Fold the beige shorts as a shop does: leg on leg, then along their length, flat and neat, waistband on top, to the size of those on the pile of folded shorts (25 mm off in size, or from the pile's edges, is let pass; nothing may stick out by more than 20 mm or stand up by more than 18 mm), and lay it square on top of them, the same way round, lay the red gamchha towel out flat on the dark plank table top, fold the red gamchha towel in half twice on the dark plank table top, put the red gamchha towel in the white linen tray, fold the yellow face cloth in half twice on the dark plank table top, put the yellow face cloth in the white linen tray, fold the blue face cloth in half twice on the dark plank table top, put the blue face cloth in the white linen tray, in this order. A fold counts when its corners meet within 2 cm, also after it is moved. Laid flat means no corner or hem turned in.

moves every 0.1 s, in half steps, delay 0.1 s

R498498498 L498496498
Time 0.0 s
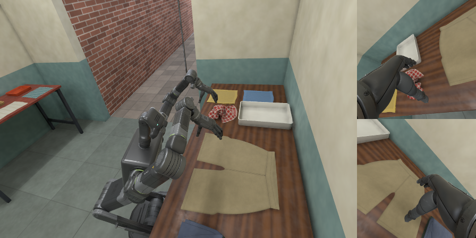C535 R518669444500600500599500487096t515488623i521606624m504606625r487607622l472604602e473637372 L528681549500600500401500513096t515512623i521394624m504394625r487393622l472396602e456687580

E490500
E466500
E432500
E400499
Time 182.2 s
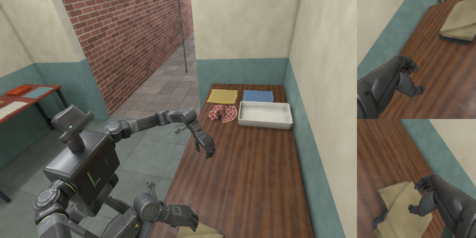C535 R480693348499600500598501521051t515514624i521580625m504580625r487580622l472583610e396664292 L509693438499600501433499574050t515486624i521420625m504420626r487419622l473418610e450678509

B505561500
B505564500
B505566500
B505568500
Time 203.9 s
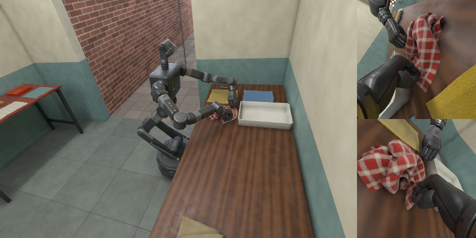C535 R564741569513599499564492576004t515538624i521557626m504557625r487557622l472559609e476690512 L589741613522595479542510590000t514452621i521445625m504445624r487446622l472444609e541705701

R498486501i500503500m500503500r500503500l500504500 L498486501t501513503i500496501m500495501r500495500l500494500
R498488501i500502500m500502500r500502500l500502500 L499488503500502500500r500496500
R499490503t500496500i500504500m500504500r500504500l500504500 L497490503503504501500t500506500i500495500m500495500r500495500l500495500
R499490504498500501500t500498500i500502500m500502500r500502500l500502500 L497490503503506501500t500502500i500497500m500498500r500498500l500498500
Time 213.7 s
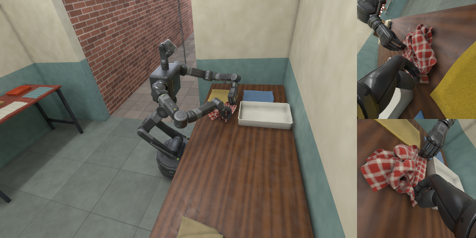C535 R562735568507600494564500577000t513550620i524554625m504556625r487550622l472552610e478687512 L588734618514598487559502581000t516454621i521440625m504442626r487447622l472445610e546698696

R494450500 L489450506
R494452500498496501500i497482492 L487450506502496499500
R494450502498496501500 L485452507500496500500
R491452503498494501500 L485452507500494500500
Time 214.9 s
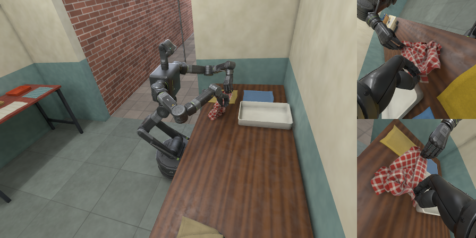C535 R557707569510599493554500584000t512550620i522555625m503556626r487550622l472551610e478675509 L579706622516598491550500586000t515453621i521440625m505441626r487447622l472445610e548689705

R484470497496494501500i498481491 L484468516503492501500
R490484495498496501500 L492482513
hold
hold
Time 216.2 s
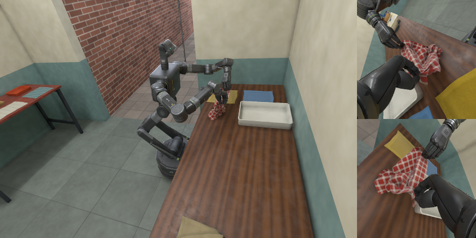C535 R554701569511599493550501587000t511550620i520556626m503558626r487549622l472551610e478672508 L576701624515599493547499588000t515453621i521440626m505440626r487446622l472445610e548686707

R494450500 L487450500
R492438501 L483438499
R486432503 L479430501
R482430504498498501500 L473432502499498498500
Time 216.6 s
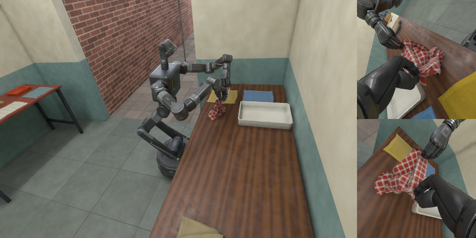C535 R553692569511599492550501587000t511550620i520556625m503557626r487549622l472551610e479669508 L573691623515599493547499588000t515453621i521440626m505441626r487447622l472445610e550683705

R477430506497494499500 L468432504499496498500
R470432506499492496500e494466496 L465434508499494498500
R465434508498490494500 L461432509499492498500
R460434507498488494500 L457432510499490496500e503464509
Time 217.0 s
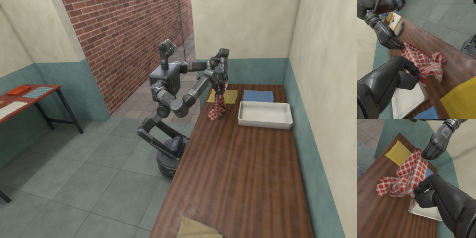C535 R549679570513599492547501588000t511550620i520555625m503557626r487549622l472551610e479663508 L567679624517598493544499590000t515453621i521440626m505441626r487447622l472445610e551677705

R461434509496488493500 L458432512498490494500
R460434507496488493500 L460434511496490495500
R463434508496488493500 L463434510496490495500
R466434505497488491500 L467432509496490495500
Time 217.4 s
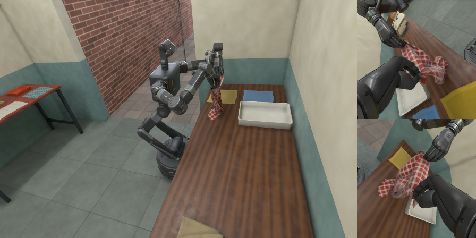C535 R542666571518598491539501592000t511550620i520555625m503557626r487549622l472551610e478657508 L560666626521598492538499593000t515453621i521440626m505441626r487447622l472445610e552670706

R474432504497490491500 L473432507498492494500
R478432503497494491500 L479430507497494492500
R484430503496496489500 L485428505497496491500
R486428503495496485500 L487426504496496487500
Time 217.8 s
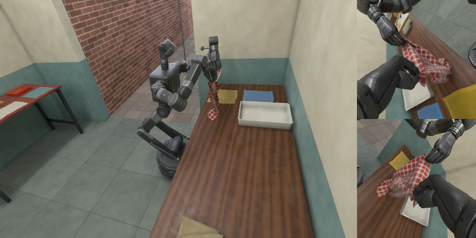C535 R537653572525596490534501594000t511550620i520555625m503558626r487549622l472551610e477652508 L555653627526596491533499594000t515453621i521440626m505441626r487447622l472445610e552662705

R486426503492496484500e499460509 L487428504494496483500
R487426500492498482500e494456508 L489428504494496481500
R488426502493498479500 L489426504493496479500
R490430501493498479500 L491426503493498479500
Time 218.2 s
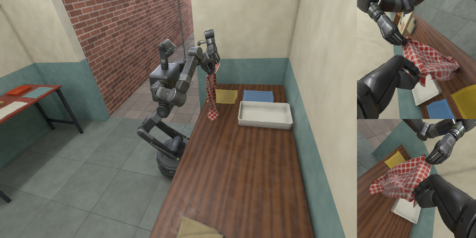C535 R536639573537592487532501595000t511550620i520556625m503558626r487549622l472551610e477644510 L553639627536592489531500595000t515453621i521440626m505441626r487447622l472445610e552653703

R494438500494498481500 L492436503494498481500
R496454499496500487500 L497454503495498485500
R498474501497500492500 L499474503
R500488500
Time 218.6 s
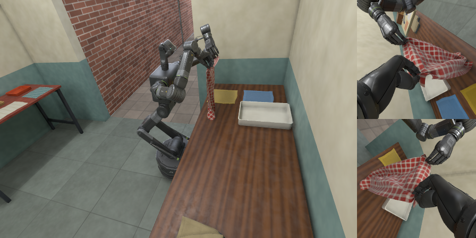C535 R535628573547587484531501595000t511550620i520556625m503558626r487549622l472551610e477639511 L553628627547587485530500595000t515453621i521440626m505441626r487447622l472445610e551645702

R500496500 L501496502499500498500
hold
hold
hold
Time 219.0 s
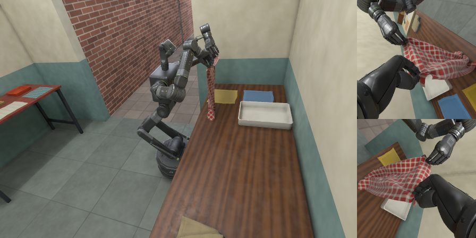C535 R535627573547587484531501595000t511550620i520556625m503558626r487549622l472551610e477638512 L553627627548587485530500595000t515453621i521440626m505441626r487447622l472445610e551644701

hold
hold
hold
B500499500
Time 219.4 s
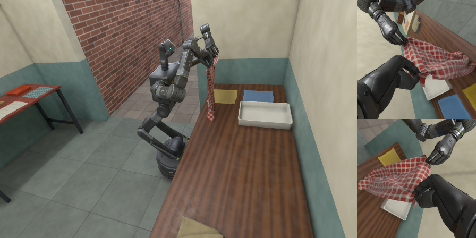C535 R535627573547587484531501595000t511550620i520556625m503558626r487549622l472551610e477638512 L553627627548587485530500595000t515453621i521440626m505441626r487447622l472445610e551644701

B497495500
B493487500
B489478500
B485470500
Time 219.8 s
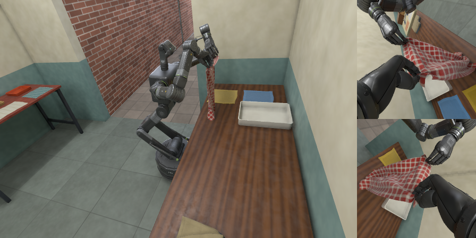C535 R533627571547587484531501595000t511550620i520556625m503558626r487549622l472551610e475638510 L551628625547587485530500595000t515453621i521440626m505441626r487447622l472445610e549644700

B481462499
B477456499
B475450500
B473446500
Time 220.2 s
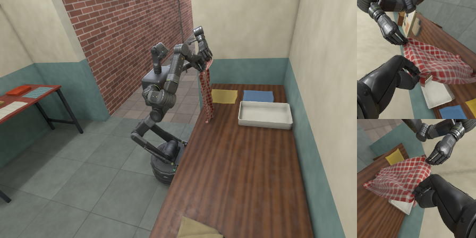C535 R518627556547587484531501595000t511550620i520556625m503558626r487549622l472551610e462638497 L536627611548587485530500595000t515453621i521440626m505441626r487447622l472445610e537644687

B471442500
B469439499
B468437499
B468438500
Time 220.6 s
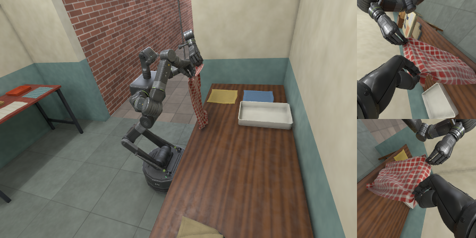C535 R498627537547587484531501595000t511550620i520556625m503558626r487549622l472551610e443638478 L517627591548587485530500595000t515453621i521440626m505441626r487447622l472445610e517644668

B469439500
B470440500
B472444499
B474449499
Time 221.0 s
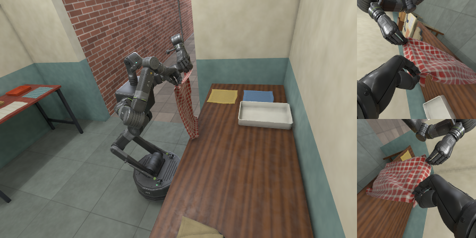C535 R477627515547587484531501595000t511550620i520556625m503558626r487549622l472551610e422638457 L495627570548587485530500595000t515453621i521440626m505441626r487447622l472445610e496644647

B476453499
B479459500
B483467500
B487474500
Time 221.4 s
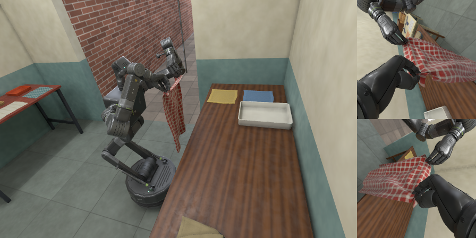C535 R461627500547587484531500595000t511550620i520556625m503558626r487549622l472551610e405638441 L479627554548586485531500595000t515453621i521440626m505441626r487447622l472445610e480644630

B491482500
B495491500
hold
hold
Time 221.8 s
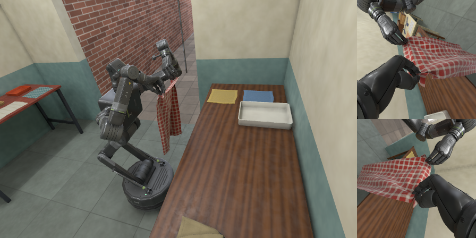C535 R456627495547587484531500595000t511550620i520556625m503558626r487549622l472551610e399638435 L474627549548586485531500595000t515453621i521440626m505441626r487447622l472445610e473645624

hold
hold
hold
hold
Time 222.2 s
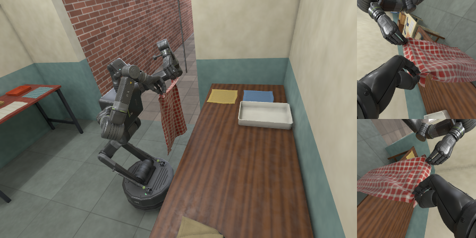C535 R457627496547587484531501595000t511550620i520556625m503558626r487549622l472551610e399638435 L475627550548587485531500595000t515453621i521440626m505441626r487447622l472445610e473644624

hold
hold
hold
R499498503 L498498501
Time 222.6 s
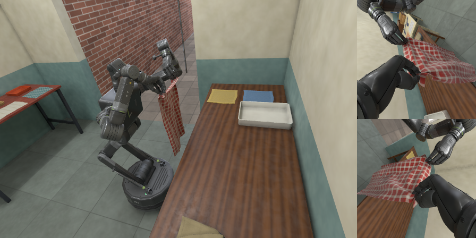C535 R457627495547587484531501595000t511550620i520556625m503558626r487549622l472551610e398638435 L475627549548587485531500595000t515453621i521440626m505441626r487447622l472445610e473644624

hold
hold
L499498503
hold
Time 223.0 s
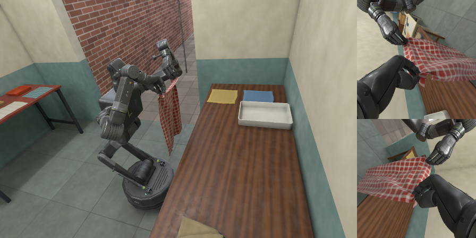C535 R456627495547587484531501595000t511550620i520556625m503558626r487549622l472551610e398638435 L475627549548587485531500595000t515453621i521440626m505441626r487447622l472445610e473644624

hold
hold
hold
hold
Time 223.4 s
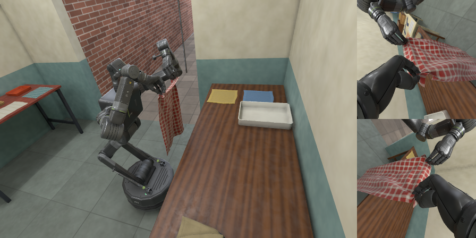C535 R456627495547587484531501595000t511550620i520556625m503558626r487549622l472551610e398638435 L475627549548587485531500595000t515453621i521440626m505441626r487447622l472445610e473644624

hold
hold
hold
hold
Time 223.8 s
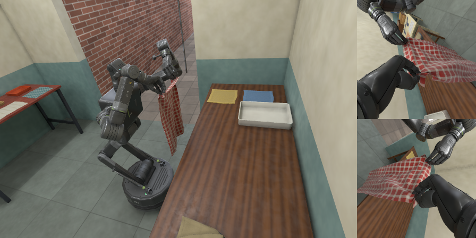C535 R456627495547587484531501595000t511550620i520556625m503558626r487549622l472551610e398638435 L475627549548587485531500595000t515453621i521440626m505441626r487447622l472445610e473644624

hold
hold
hold
hold
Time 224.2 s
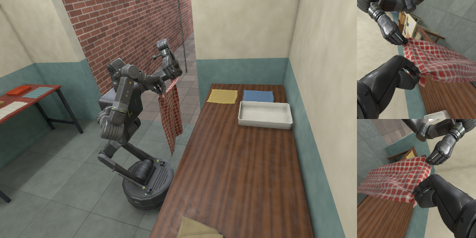C535 R456627496547587484531501595000t511550620i520556625m503558626r487549622l472551610e398638435 L475627549548587485531500595000t515453621i521440626m505441626r487447622l472445610e473644624

hold
hold
hold
hold
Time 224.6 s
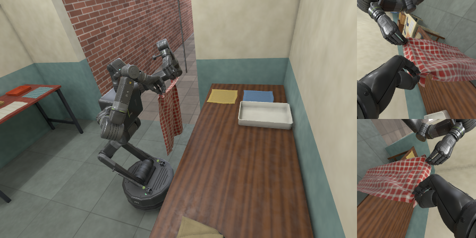C535 R456627496547587484531501595000t511550620i520556625m503558626r487549622l472551610e398638435 L475627549548587485531500595000t515453621i521440626m505441626r487447622l472445610e473644624

hold
hold
hold
hold
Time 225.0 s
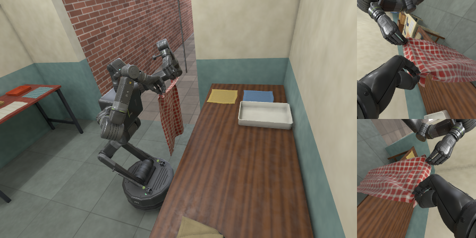C535 R456627496547587484531501595000t511550620i520556625m503558626r487549622l472551610e398638435 L475627549548587485531500595000t515453621i521440626m505441626r487447622l472445610e473644624

hold
hold
hold
hold
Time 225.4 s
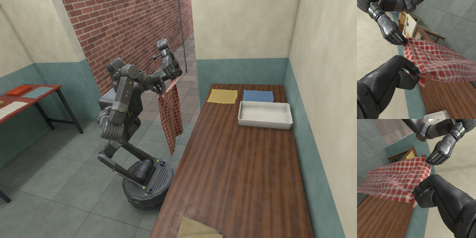C535 R456627496547587484531501595000t511550620i520556625m503558626r487549622l472551610e398638435 L475627549548587485531500595000t515453621i521440626m505441626r487447622l472445610e473644624

hold
hold
hold
hold
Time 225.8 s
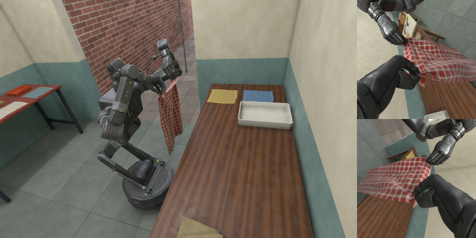C535 R456627496547587484531501595000t511550620i520556625m503558626r487549622l472551610e398638435 L475627549548587485531500595000t515453621i521440626m505441626r487447622l472445610e473644624

R500512500501500502500 L501514502501500502500
R502530499501500504500 L503530501501500504500
R508550497503500508500 L506550498503502508500
R512564498503500509500 L509562497503502509500
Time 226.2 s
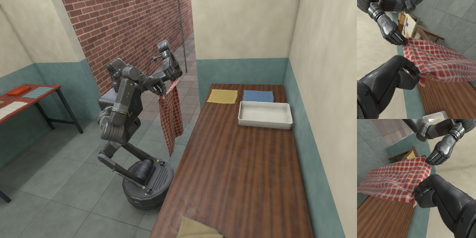C535 R457631495546588484531501595000t511550620i520556625m503558626r487549622l472551610e398639434 L475631549546587485531500595000t515453621i521440626m505441626r487447622l472445610e473646624

R514570497503500509500 L511570496504502511500
R514572497503500509500 L512572498503502509500
R514570497503500509500 L512570498503502509500
R516570497505500509500 L513568496503502509500t504480490i499519493m500510496
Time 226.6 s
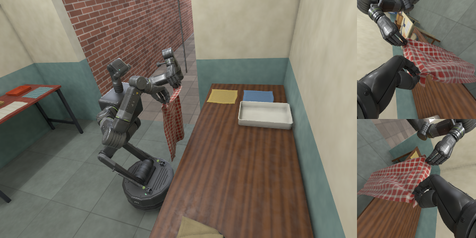C535 R459645495540591486531501595000t511550620i520555625m503558626r487549622l472551610e398647432 L477645549540591487532500595000t515453621i521440626m505441626r487447622l472445610e474656627

R518568496503500508500e492534490 L515566495503502509500t504479489i499520492m500510495
R518568496503500508500 L517568494503502508500t503485493i498516494m500509496r500501500l500501500
R517564494503500508500 L517566494503502508500t501492497i497511496m500507497
R519566494503500508500 L517566494503502508500t501494498i497510497
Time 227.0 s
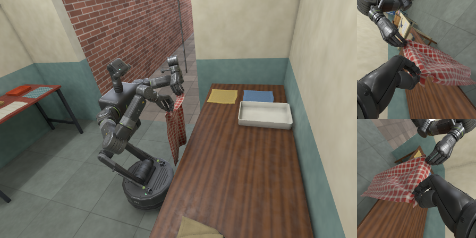C535 R463659494535593488531500595000t511550620i520555625m503557626r487549622l472551610e397654430 L480659547534593488534500594000t515453621i523442626m505441626r487448622l472446610e474665629

R521564493502498506500 L519564494502502506500m500506498
R521564495502498506500 L521566493502502506500
R523566494502498506500 L523566492502502506500
R527568493502498506500 L527568493502502506500t502492497m500506497
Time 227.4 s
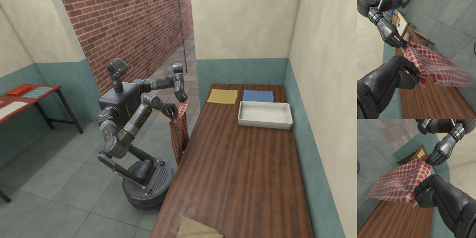C535 R467672493530595490530500595000t511550620i520555625m503558626r487549622l472551610e397661429 L484672546530595489535500594000t514454621i522442626m504442626r487448622l472446610e473673631

R528566490502498506500 L531566492502502506500l501501500
R530564490501498504500e503526501 L531564492502502506500r500501500
R532564489501498504500 L532564489502502506500
R534562489501498504500 L534562489501502504500
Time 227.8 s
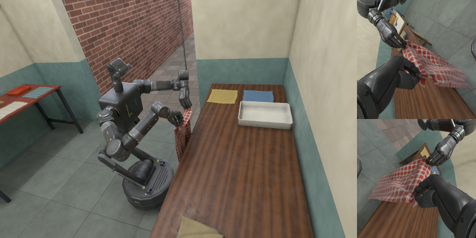C535 R473686491527596492529500596000t511550620i520555625m503558626r487549622l472551610e398668430 L491686544525596490537500593000t514454621i522442626m504442626r487449622l473447610e472681631

R536560488501498504500 L536560488501502504500
R536558488501500504500 L536558488
R538554487 L538554487501502502500
R540550487501500502500 L540550488
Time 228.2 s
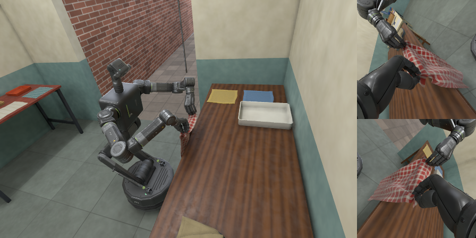C535 R481698488524597493528500596000t511550620i520555625m503558626r487549622l472551610e401673432 L498698541523597491538500593000t514454621i522442626m504442626r487449622l473447610e471687629

R542548488 L542546488500502500500
R544544487 L544546487502502499500e503506478
R546542487 L545542485502504499500e504502473
R549540483 L549540483
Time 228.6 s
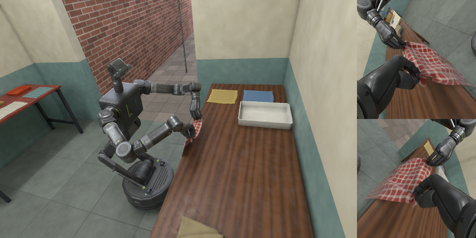C535 R490708485523597494528500596000t511550620i520555625m503558627r487549622l472551610e405677435 L507708539522597491539500592000t514454621i522442626m504442626r487449622l473447610e471690625

R551538483 L552538485499502498500
R556536483 L556536483499502498500
R557534483 L559532480
R561532480 L561530480500504500500
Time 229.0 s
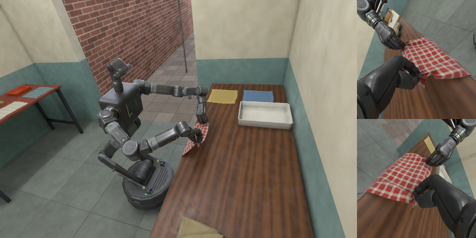C535 R501716482523597494528500596000t511550620i520555625m503558627r487549622l472551610e411680441 L518716535522597490541500591000t514454621i522442626m504442626r487449622l473447610e472690618

R563530479 L563530481
R563526479 L563526481499504498500t502490496i499511496
R554520484 L554520484t502492497i499510496
R540512488 L540512487t503489495i498512495m500507497
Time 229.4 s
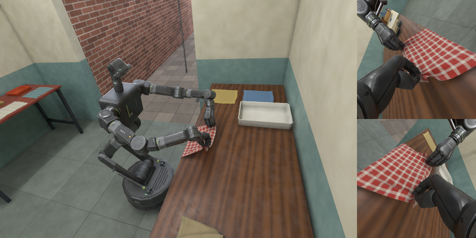C535 R513722478523597494528500596000t511550620i520555625m503558627r487549622l472551610e421681450 L530722531521597490544500590000t514454621i522442626m504442626r487449622l473447610e474686605

R521504493 L520506496t502490496i498511496m500506497
L506500498t502492497i499510496
hold
hold
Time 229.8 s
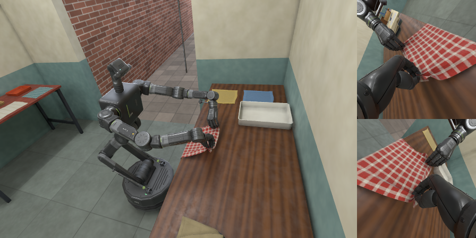C535 R517724477523597494528500596000t511550620i520555625m503558627r487549622l472551610e426679457 L534724529522597490544500590000t514454621i522442626m503442626r487449622l473447610e474683597

hold
R498498501
hold
hold
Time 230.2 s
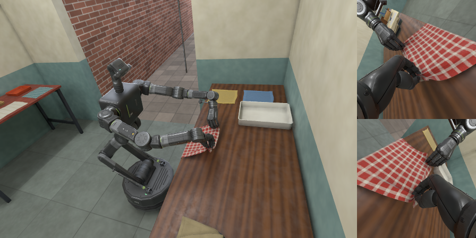C535 R517724476523597493528500596000t511550620i520555625m503558626r487549622l472551610e426679456 L535724529522597490544500590000t514454621i522442626m503442626r487449622l473447610e474683597

hold
hold
hold
hold
